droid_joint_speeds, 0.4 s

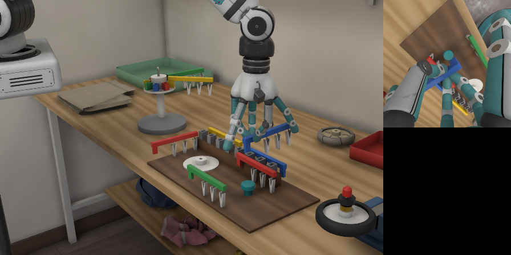R joints 33 47 86 -4 49 -134, 552 -340 952, -6 -2 -100, -23 97 -1, 7, tips 0 -12 145, 100 -32 140, 6 9 146, -7 10 145, -99 -32 140. Torso joints 770. Base. Camera 73 -1281 1387, 31 88 -36, 94 -35 -5

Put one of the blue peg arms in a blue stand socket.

[-0.39, -0.52, 0.53, 0.01, 0.00, 0.09, 1.00, 0.000, 0.000, 0.000, -0.008, 0.003, 0.005, 0.000, 0.000, 0.000, 0.000, 0.000, 0.000, 0.017, 0.006, 0.009, 0.000, 0.000, 0.000, 0.000]
